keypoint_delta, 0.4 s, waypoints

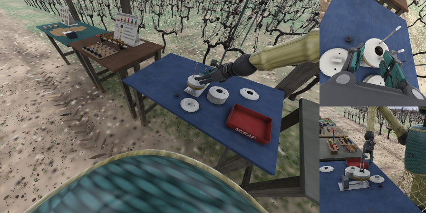R 272 382 558, -34 69 64, 73 -23 64, 52. Base. Camera 558, 0 76 65, 100 0 0

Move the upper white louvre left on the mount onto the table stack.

R455516545496501495493501498 B500500500
